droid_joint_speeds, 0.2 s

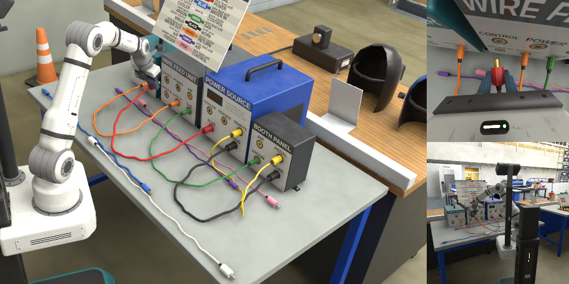R joints -47 29 93 -9 36 21, 517 457 136, 33 22 -92, 54 -84 0, 27. Torso joints 459. Base. Camera 36 -1289 1162, 33 74 -59, 93 -36 7

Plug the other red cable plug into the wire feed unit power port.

[0.24, -0.14, 0.15, -0.22, 0.08, 0.53, 1.00, 0.000, 0.000, 0.000, 0.00]
